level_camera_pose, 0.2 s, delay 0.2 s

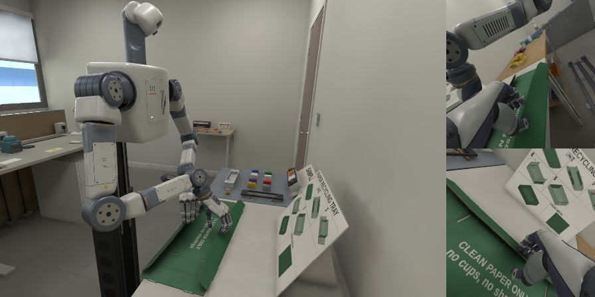R -10 537 801, -9 100 2, 98 10 -16, 39, tips 15 22 125, 21 75 126, 3 76 126, -12 73 122, -27 74 109. L -142 534 838, 6 94 -33, -20 34 92, 28, tips 15 -26 124, 21 -69 126, 4 -68 125, -12 -69 122, -28 -71 109. Base. Camera 588, 1 26 97, 100 -3 0
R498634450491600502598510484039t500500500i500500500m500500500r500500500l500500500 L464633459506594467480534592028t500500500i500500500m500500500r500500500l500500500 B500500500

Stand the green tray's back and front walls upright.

R491635453488599501599512491021i500491499m501491498 L459634460509594467476534591023t495496499
